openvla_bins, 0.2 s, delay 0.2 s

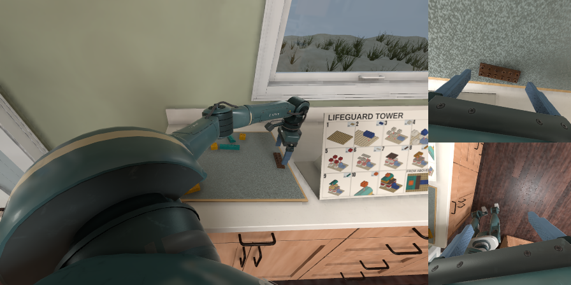R 445 100 -79, 0 80 60, 54 51 -67, 110. L 288 42 674, 0 80 60, 12 -60 79, 110. Base. Head 57 37. Camera 498, 0 -80 -60

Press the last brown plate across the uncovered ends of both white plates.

128 128 128 128 128 128 255 128 134 132 128 128 128 255 128 128 128 128 128
